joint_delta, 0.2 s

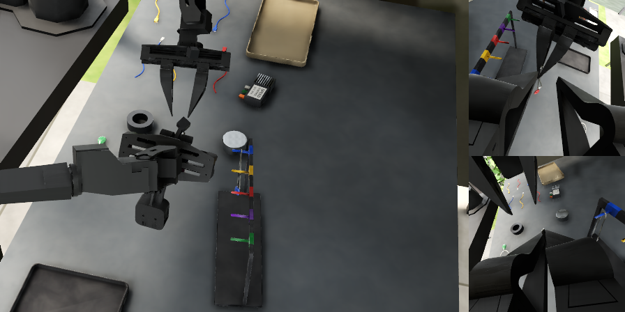R joints 34 48 50 59 59 102, 521 17 177, -2 86 -51, 100 1 -2, 0. L joints 32 27 75 51 47 110, 505 51 215, 18 -78 -60, -97 -23 1, 25. Camera 788 -796 1034, -15 68 -72, 96 28 7

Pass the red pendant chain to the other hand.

R488488521502475505501 L491475545503519465500
